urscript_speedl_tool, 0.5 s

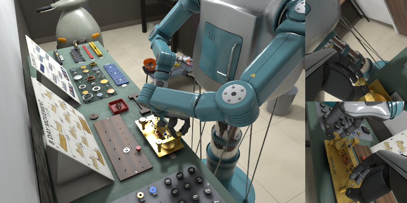R 9 635 796, 1 100 0, -40 1 -92, 17, tips 14 30 124, 23 62 125, 6 63 126. L 72 635 668, 0 100 0, -89 0 -45, 17, tips 17 -30 124, 24 -63 125, 6 -62 125. Base. Camera 717, -2 59 81, 100 4 0

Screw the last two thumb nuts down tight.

speedl(in_tool([0.000, 0.000, -0.001, 0.00, 0.01, 1.74]), a=5) # right
rq_move(252) # right
set_thumb([0.000, 0.000, 0.000]) # right
set_index([0.000, 0.000, 0.000]) # right
set_middle([0.000, 0.000, 0.000]) # right
speedl(in_tool([-0.001, 0.001, -0.002, -0.01, 0.00, 1.75]), a=5) # left
rq_move(251) # left
set_thumb([-0.002, 0.002, 0.000]) # left
set_index([0.000, 0.000, 0.000]) # left
set_middle([0.000, -0.002, 0.000]) # left
set_base([0.000, 0.000, 0.000])
